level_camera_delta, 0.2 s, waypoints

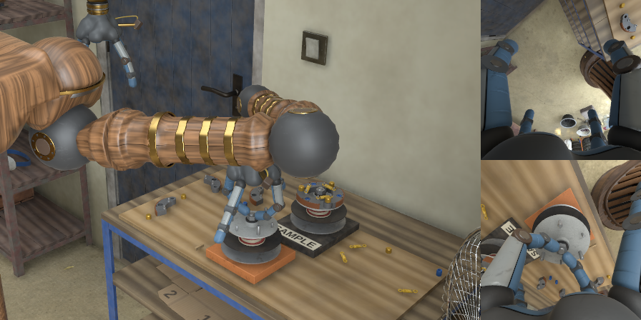R 47 769 1309, 0 100 0, -86 0 51, 15, tips 0 -17 164, 146 0 158, 0 18 164, -146 0 158. L -386 587 1787, 0 100 0, 87 0 -50, 195, tips 0 110 179, 110 0 179, 0 -110 179, -110 0 179. Camera 900, 1 43 90, 100 -2 0

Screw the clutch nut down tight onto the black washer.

R500500500500501500485t500503497i500500500m500496496r502500502 L500500500500500500500
